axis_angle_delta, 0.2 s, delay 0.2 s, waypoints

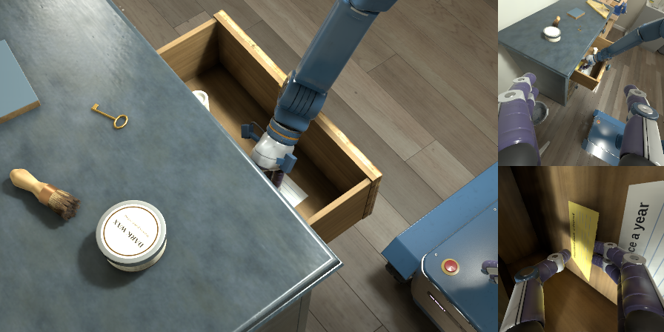R 725 -301 35, 66 17 -73, -74 -2 -67, 28, tips 0 -23 145, 12 21 146, -12 22 147. L 605 98 467, 25 -77 -59, -91 -40 14, 126, tips 0 75 145, 12 -74 147, -12 -74 147. Camera 1102 233 1288, -30 -41 -86, -80 60 -1

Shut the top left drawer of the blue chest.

right position: -1.7 0.1 0.0; rotation: 0.79 -0.60 0.14 0.1; gripper: 2.8; thumb: 0.0 0.0 0.0; index: 0.0 0.0 0.0; middle: 0.0 0.1 -0.1
left position: 0.0 0.0 0.0; rotation: -0.11 -0.62 0.78 0.1
